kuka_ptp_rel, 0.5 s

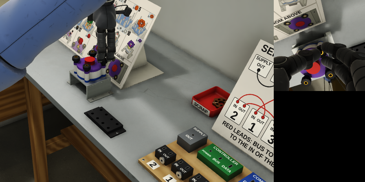R joints 131 23 -123 118 -59 26 -57, 649 -56 135, 1 0 -100, -52 -85 0, 0, tips 0 -9 174, 15 12 178, -15 15 178. Torso joints 546. Camera -158 -977 832, 60 57 -56, 71 -70 5

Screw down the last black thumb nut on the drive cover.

PTP_REL {A1 -2.92, A2 1.83, A3 3.86, A4 -0.13, A5 -4.16, A6 -1.28, A7 51.59}
SET_thumb({thumb_x 0.0, thumb_y -4.3, thumb_z 1.8})
SET_index({index_x 0.0, index_y 2.3, index_z 0.3})
SET_middle({middle_x 0.0, middle_y 2.9, middle_z 1.1})
